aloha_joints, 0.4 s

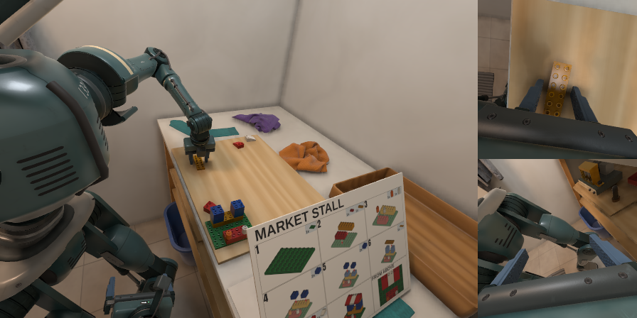R joints 3 37 -44 109 -86 75 -67, 191 -40 781, -48 77 -42, 87 36 -35, 110. L joints 78 93 -113 131 58 -81 -21, 230 431 827, -12 30 -95, 92 40 1, 49. Torso joints 394. Base. Camera 413 -305 1361, -2 82 -57, 99 8 8
[1.369, 1.631, -1.975, 2.294, 1.013, -1.419, -0.363, 0.45, 0.055, 0.653, -0.759, 1.904, -1.497, 1.314, -1.165, 1.00, 0.394, 0.000, 0.000, 0.000]

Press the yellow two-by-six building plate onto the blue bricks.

[1.369, 1.639, -1.973, 2.296, 1.014, -1.411, -0.369, 0.08, 0.055, 0.652, -0.759, 1.904, -1.497, 1.315, -1.164, 1.00, 0.394, 0.000, 0.000, 0.000]
